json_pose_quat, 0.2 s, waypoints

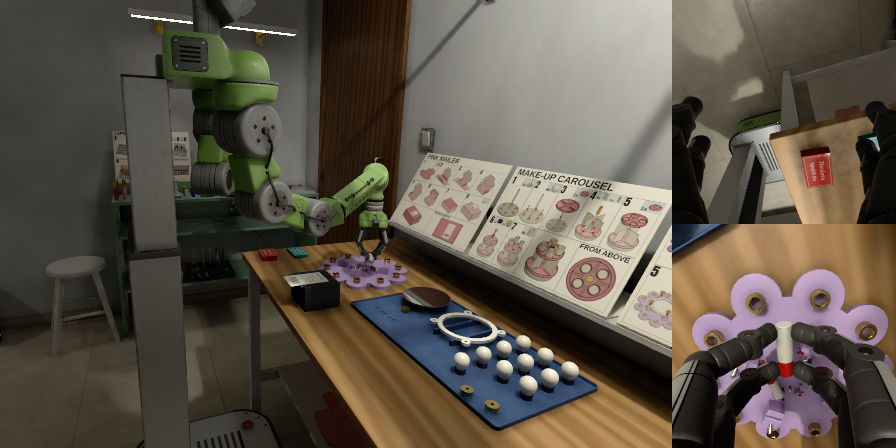R 534 15 103, -1 -1 -100, -93 37 0, 9, tips 18 -12 146, 18 13 146, -18 14 146, -18 -11 146. L 270 564 151, 0 0 -100, 95 -31 0, 126, tips 18 74 147, 18 -74 147, -18 -74 147, -18 74 147. Base. Camera -130 -1120 539, 41 88 -25, 91 -42 4
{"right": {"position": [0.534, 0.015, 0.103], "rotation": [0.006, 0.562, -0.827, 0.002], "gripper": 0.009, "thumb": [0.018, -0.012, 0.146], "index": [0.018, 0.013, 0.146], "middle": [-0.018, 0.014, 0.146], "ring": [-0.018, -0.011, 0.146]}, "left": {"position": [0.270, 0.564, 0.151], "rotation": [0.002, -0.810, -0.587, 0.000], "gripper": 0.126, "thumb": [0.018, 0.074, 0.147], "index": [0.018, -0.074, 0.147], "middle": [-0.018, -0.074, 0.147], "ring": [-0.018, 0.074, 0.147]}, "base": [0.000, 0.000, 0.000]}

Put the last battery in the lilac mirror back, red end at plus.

{"right": {"position": [0.547, 0.064, 0.098], "rotation": [-0.002, 0.639, -0.769, -0.001], "gripper": 0.000, "thumb": [0.018, -0.003, 0.143], "index": [0.018, -0.001, 0.141], "middle": [-0.018, 0.001, 0.141], "ring": [-0.018, 0.001, 0.141]}, "left": {"rotation": [0.001, -0.810, -0.587, -0.001]}}
